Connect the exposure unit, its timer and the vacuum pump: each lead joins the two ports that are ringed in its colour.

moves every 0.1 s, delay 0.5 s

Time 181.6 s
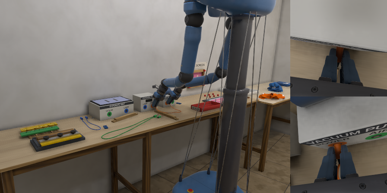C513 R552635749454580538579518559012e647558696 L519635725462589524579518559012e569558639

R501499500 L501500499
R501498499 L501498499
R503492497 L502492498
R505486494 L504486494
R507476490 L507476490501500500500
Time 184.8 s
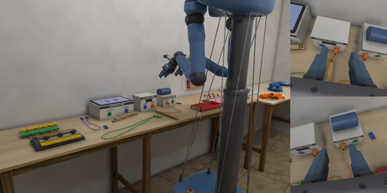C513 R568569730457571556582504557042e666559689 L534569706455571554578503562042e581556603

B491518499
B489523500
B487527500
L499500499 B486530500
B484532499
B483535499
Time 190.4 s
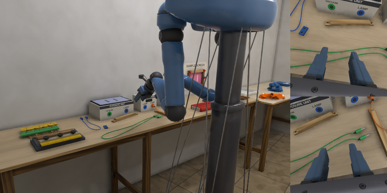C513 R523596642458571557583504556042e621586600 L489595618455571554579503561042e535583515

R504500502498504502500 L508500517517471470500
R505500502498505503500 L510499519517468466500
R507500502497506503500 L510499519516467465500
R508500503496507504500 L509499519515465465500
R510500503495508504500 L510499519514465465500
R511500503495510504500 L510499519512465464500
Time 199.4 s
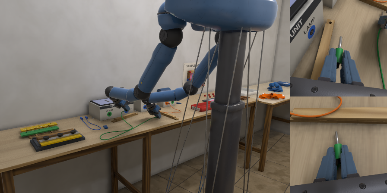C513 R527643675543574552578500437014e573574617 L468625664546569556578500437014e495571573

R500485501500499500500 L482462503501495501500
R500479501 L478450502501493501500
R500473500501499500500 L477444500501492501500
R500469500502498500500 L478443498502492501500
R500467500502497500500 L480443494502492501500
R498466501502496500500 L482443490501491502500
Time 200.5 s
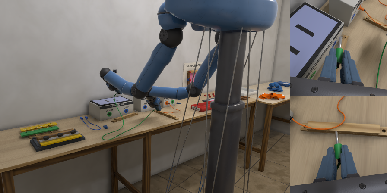C513 R527622676539573556581502442014e579577614 L452584663530569567589505455014e490569572

R498467502504494500500 L471462463503486500500
R500466501504494500500 L467468460503486500500
R502466500504494500500 L464473458503487500500
R505468498505494500500 L463478456503487499500
R508469495505494499500 L463483455504487499500
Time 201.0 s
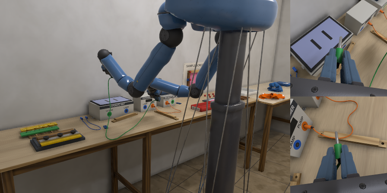C513 R525604677531571564587507451014e581578613 L441555649511566574597509477014e484567569

R512471492506493498500 L462486453504488500500
R516474489506493498500 L463489452504489499500
R520478487506493497500 L464492451504489499500
R523483486506493497500 L466493450504489500500
R525487485506493496500 L468493449503490500500
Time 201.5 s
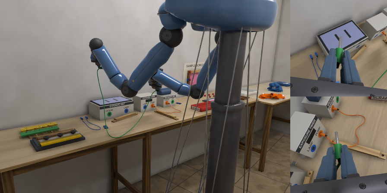C513 R527585676522565573592510463014e583580611 L421541625492561579600508504014e475565558

R526489484506493496500 L470494447503490499500
R527489485506493496500 L473494445504490500500
R527489486505493495500 L475495444504489500500
R525489488505494496500 L478494443504489500500
R523489491505495496500 L481494442504490500500
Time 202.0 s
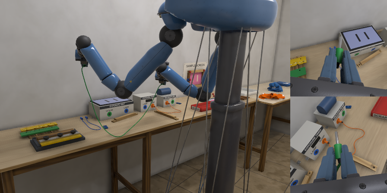C513 R537575670515556581597509476014e596584605 L403537600478556580597506523014e469563543

R519491493504496497500 L484494442504490501500
R514493495503497498500 L487493442504490501500
R509494497 L490494443504490501500
R505496498501499499500 L493495449504491501500
L496496463503493501500
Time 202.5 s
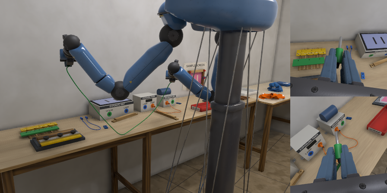C513 R551569662507546588599503490014e614586601 L390534568462550578591503542014e467561527

R501500500 L498497478501496500500
L500499490500498500500
hold
hold
hold
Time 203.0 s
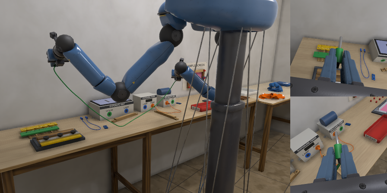C513 R557565660505542590600500495014e620586600 L384530536447542574581500558014e469560514

hold
hold
B501499500
B504494500
L500499501 B510486500
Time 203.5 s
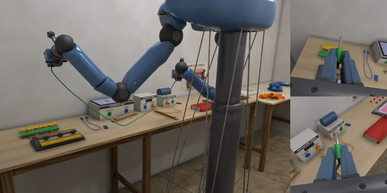C513 R557566660505543590600500494014e620586600 L384530534446542573580500560014e470560513

B516477500
B521469501
B525462501
B530456500
B533452500
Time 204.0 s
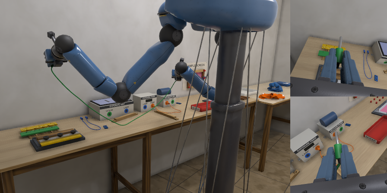C513 R558565661505542591600500494014e621586603 L384530535446542573580500560014e471560516

B535449501
B536447501
B536446501
B536446500
B535448500
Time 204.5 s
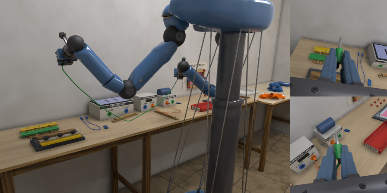C513 R566565685505542590600500495014e629586629 L392530558446542573580500560014e479560541

B534451501
B531455501
B527460500
R499499498 B522467500
B517475501
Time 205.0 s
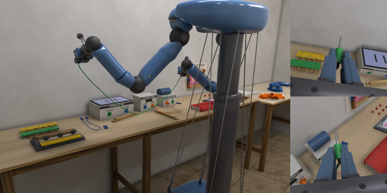C513 R577566720505543590600500495014e641586663 L404530593446542572580500560014e491560575

B512482500
B507490500
hold
hold
hold
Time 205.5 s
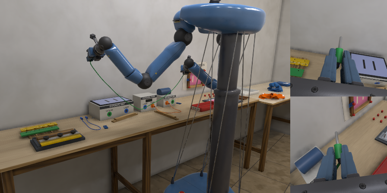C513 R586566746504543590600500495014e649586687 L413530619445542572580501560014e500560598

hold
hold
hold
hold
hold
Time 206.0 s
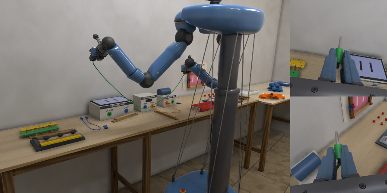C513 R587566749504542590600500495014e650586689 L414530621445542572580500560014e501560601

hold
hold
hold
hold
hold
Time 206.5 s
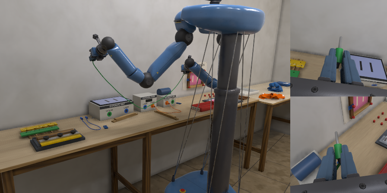C513 R587566750504543590600500495014e650586690 L415530622445542572580501560014e501560601

hold
hold
R500505499499499500500 L505511502499500499500
R499513497497497499500 L510524505
R499524496495494498500 L517539510498500498500
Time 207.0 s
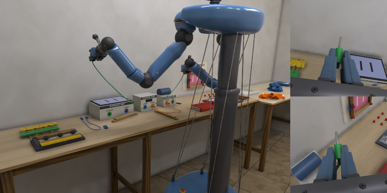C513 R587566749504543590600500495014e650586690 L415530622445542572580500560014e501560601

R499534495493491498500 L523550513496500497500
R498540494492489498500 L525555514496500497500
R498542493491488497500 L525557514496501497500
R497543492492488497500 L524558514496501497500
R497543491492487498500 L524557513496500497500
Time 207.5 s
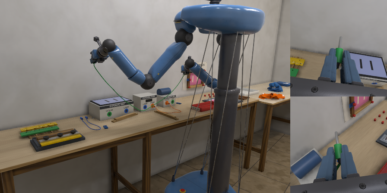C513 R587570748502545589600499498014e654585689 L417538623446544572580500560014e507566604

R497544492493487499500 L524557513496500497500
R496544493493487499500 L524557514496500497500
R495543495494486500500 L525557514496500497500
R494541498495486500500 L525557514496500497500
R492535502496488500500 L523557514496500497500
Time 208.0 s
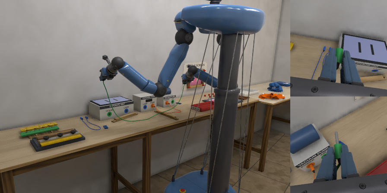C513 R585595744485560579597495523014e670583686 L432572632449553568580500560014e529580615

R489529507496490500500 L520556516496500497500
R487523512497491500500 L512552518496500497500
R486519515498492501500 L502545521496500497500
R487515515499494501500 L492535523496500497500
R490512513499495500500 L486526523497500498500
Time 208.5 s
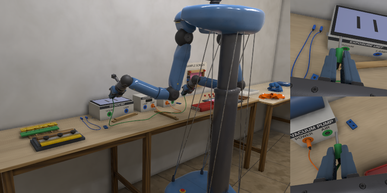C513 R583617742469567567589497545014e678580680 L444601639452560564580500560014e549585622

R493507508 L487517518498500498500
R496504504500498500500 L492510511498500499500
R498502502 L497504504
hold
hold
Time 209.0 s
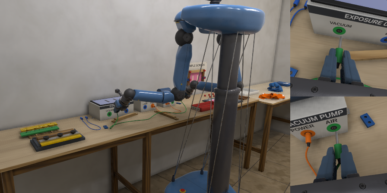C513 R576628749459569559582500557014e669582677 L446626651456567560580500560014e551585624

hold
hold
hold
R500499499 L499499499
hold
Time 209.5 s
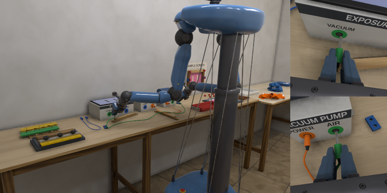C513 R574630751457570558580500560014e668582677 L443630655457569558580501559014e548585625

R500500499
hold
hold
hold
R499504501498500499500 L499505500
R498508502497500498500 L498509501
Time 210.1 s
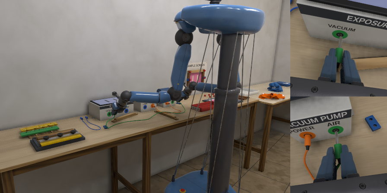C513 R574630751457570558580500560014e668582677 L443630654457569558580501559014e548585625

R498509502497500498500 L498508502
R498508502497500498500 L498506502
R498505503 L498505502
R498502503 L498502502501499500500
R497501503 L498501503
R497500504 L497500504
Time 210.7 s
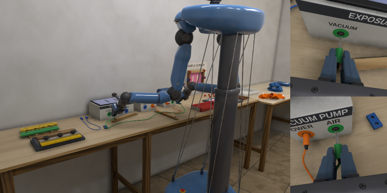C513 R573634752459573555580500560014e666583678 L442633655457569558580500559014e547585625

R496499505 L496499504
R496499506 L496499505
R496500507 L495500507
R495500507 L495500507
R494500508 L495500507
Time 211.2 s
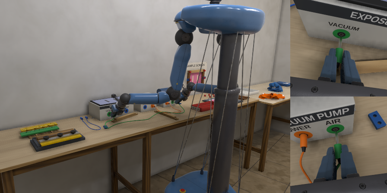C513 R572635753459574554580500560014e663584679 L441635657456568558580500560014e546585625

R494499508 L494500508
R493499509 L493500509
R492500510 L492500510
R492500511 L491500511500500500500
R490500514 L490500513
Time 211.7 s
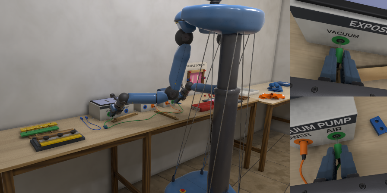C513 R569635757459574554580500560014e659584681 L438634660456568558580500560014e543584625

R489500515 L489500514
R489500514 L490500513
R490499513
L490500511
hold
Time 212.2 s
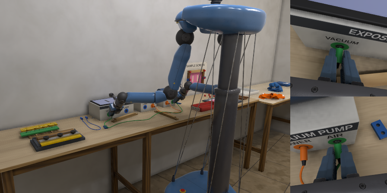C513 R567635759460575553580500560014e655585683 L436634663457570558580500560014e540584626

hold
R493499508 L494500507
R496499504 L497500504
R499499501 L499500500
R502499498 L501500498
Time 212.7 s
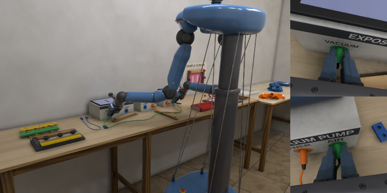C513 R567635760461576552580500560014e654585684 L436634663458570557580499560014e539583626

L501500499
L501500499
R502499499
hold
R502499499500500500520 L501500499500500500520
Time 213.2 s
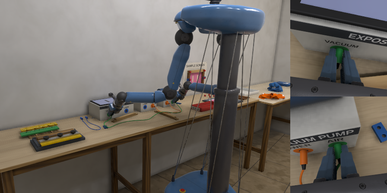C513 R567635760460574554580500560014e656585683 L436634663457569558580500560014e541584626

L501500499
R501500499 L501500499
hold
R501498499 L500499500
R502492497 L501494499
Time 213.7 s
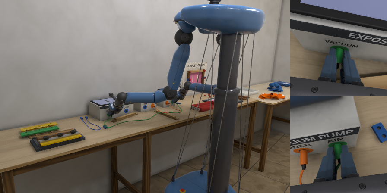C513 R567635760459574554580501560014e656585683 L436634663457569558580500560014e541584626

R504485494 L503488496
R508476490 L507480492
R512466485500500500503 L511472489500500500503
R516457478501500501500 L517466487
R520451473502500501507 L524463487500500500505
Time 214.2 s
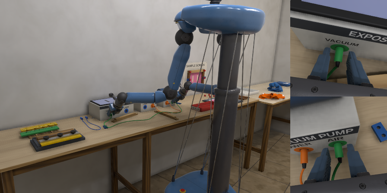C513 R567633759459574554580501560034e657585682 L436633662457569558580500560034e541584626

R521450472502500501500 L530460488
R520454474502500501508 L534459489
R515466481501500501500 L532462489
R509479488 L528467491501501500503
R503490495 L520476494
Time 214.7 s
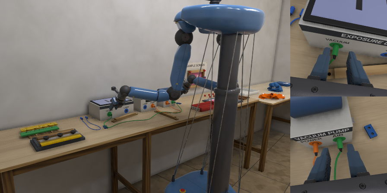C513 R575613749459573555580500560034e667582678 L444618656456569558580500560039e549585625

R500498499 L512486496500500499500
L505494498
L501498500
hold
hold
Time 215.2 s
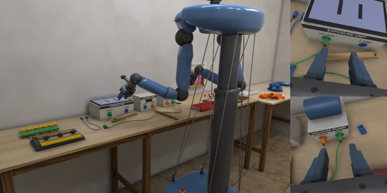C513 R582597740458571556580500560042e676580677 L460599651456568558580500560042e560586625

B499501500
B498503500
B497506500
B495510500
B492515500
R499499498 B489519500
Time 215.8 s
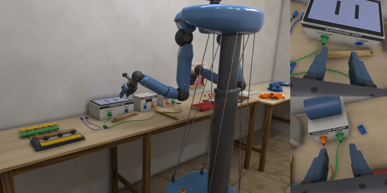C513 R582597740458571556580500560042e676580676 L462597651457569558580500560042e561586625

B488522500
B486525500
B484528500
B482532500
B481534501
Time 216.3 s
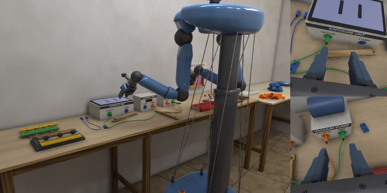C513 R579597734458571556580500560042e673580670 L458597644457569558580500560042e558586618

B480536501
B479538500
B478541500
B477542500
B477542500
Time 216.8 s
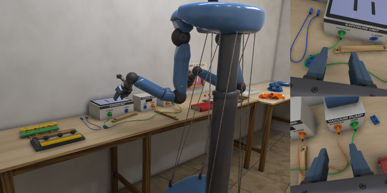C513 R572597718458571556580501560042e666580653 L452597629457569558580500560042e550586601

B477542500
B476542500
B476542500
B477541500
B478540501
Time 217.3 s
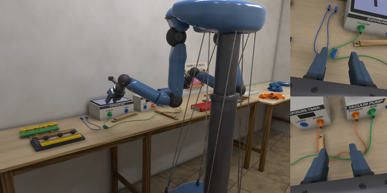C513 R561597695458571556580500560042e655580629 L441597605457569558580500560042e539586577

B479538501
B480536500
B481534500
B483532500
B485528500
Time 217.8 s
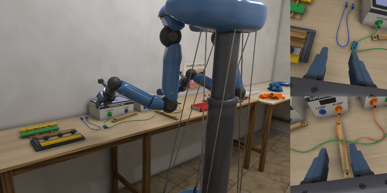C513 R551597670458571556580500560042e644580605 L431597580457569558580499560042e529586553

B487524500
B488521500
B490518500
B492514500
B495509500
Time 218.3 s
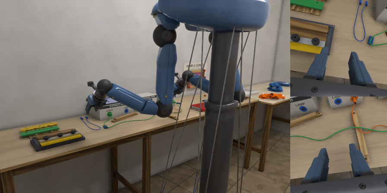C513 R541597648458571556580500560042e636580586 L421597559457569558580499560042e520586534

B497505500
B500503500
B503506500
B507514500
B511524500
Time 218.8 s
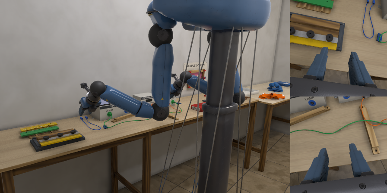C513 R537597639458571556580500560042e631580576 L417597549457569558580499560042e516586524

B515532499
B519539499
B522546500
B524551500
B526554499
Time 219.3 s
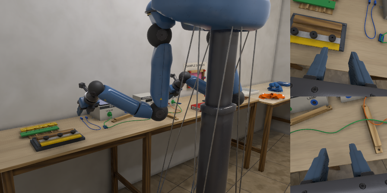C513 R533597638457571556580501560042e625580574 L413596549456569558580500560042e510586523

B527557499
B528559499
B529560499
B529560499
B528558499
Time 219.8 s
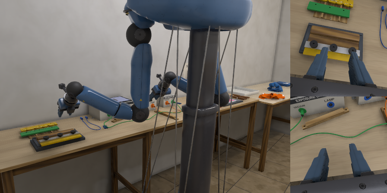C513 R506597632458571556580500560042e597580569 L386597543457569558580500560042e481586517

B526555499
B524551499
B521545500
B519539500
B516533500
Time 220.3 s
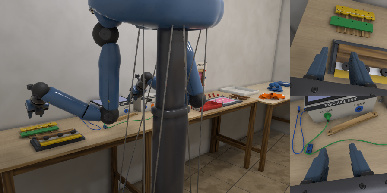C513 R469597625458571556580500560042e561580561 L349597536457569558580499560042e445586510

B512525499
B508516499
B504508500
hold
hold
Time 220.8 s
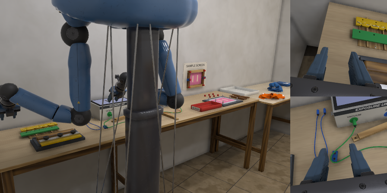C513 R441597620458571556580500559042e534580556 L321597531457569559580499560042e419586505

hold
hold
hold
hold
hold
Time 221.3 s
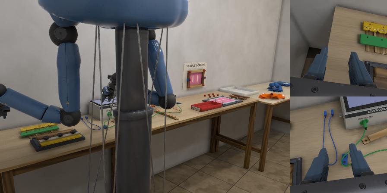C513 R435597618458571556580500559042e530580555 L315597530457569559580499559042e414586504

hold
R500500501 L502499501499501501500
R493502508500502500500 L503499505496507506500
R485504517500505500500 L505500511492514512500
R474506530499508500500 L508501520486523520500
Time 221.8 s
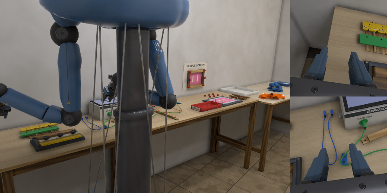C513 R435597618458571556580500559042e529580555 L314597530457569558580499560042e414586504

R465509540499510500500 L511501527480532527500
R461510545500511500500 L512500529478535530500
R461511545500511501500 L514500529478536530500
R462513543501511501500 L514499529479536530500
R463516542501511500500 L514499528479536530500
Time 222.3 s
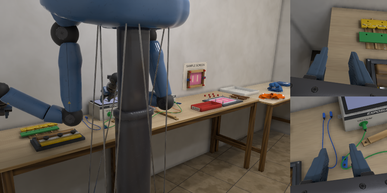C513 R431598624461571558583500555042e519583559 L316597533457569559588516546042e417586504

R464522541501510500500 L513500528478536531500
R466529538502509501500 L513500529478536531500
R471534533502507501500 L513500529479536530500
R476535527502505500500 L513500529479536530500
R483528518501504500500 L514501529478536531500
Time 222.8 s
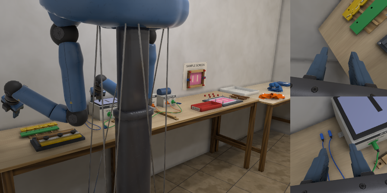C513 R409605648474571565593501536042e489585574 L323597550457569558567567469042e422585502

R490517510501502500500 L514503528478536531500
R496508504 L514503528479536530500
L513503528479535530500
L513505528479535530500
L514507528478536530500
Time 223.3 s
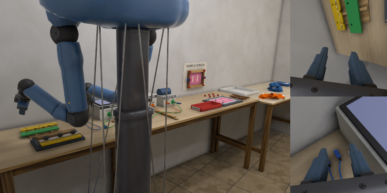C513 R393622667484569570597500522042e470580585 L330597566457569559485558420042e423585498

L514508529478536531500
L513510529479536531500
L513511528479536530500
L513512528478535530500
L513513529478535531500
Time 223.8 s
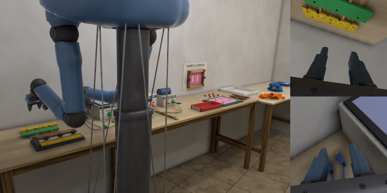C513 R391625669484569571598500521042e469579586 L339600584457569559414488451042e419585497

L514513529479536531500
L513512527480534529500
L512512524481531526500
L509509518486523519500
L505505511492514512500
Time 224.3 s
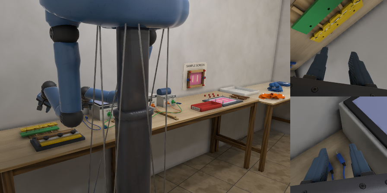C513 R391625669484569571598500522042e469579586 L345606598457569559426436520042e414586501

L502501504496506506500
hold
hold
L500500500
hold
